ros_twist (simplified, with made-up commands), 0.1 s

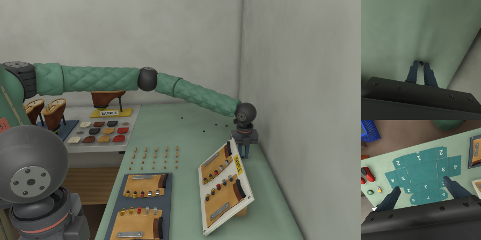R 548 -540 323, 0 0 -100, 0 100 0, 110. L 971 257 14, 0 0 -100, 100 0 0, 16. Base. Camera 734 -809 707, -3 90 -43, 100 1 -4

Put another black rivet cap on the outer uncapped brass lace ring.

right_twist: {linear: {x: 0.000, y: 0.000, z: 0.000}, angular: {x: 0.00, y: 0.00, z: 0.00}}
right_gripper: {position: 0.110}
left_twist: {linear: {x: 0.000, y: 0.000, z: 0.000}, angular: {x: 0.00, y: 0.00, z: 0.00}}
left_gripper: {position: 0.000}
cmd_vel: {linear: {x: 0.000, y: 0.000}, angular: {z: 0.00}}
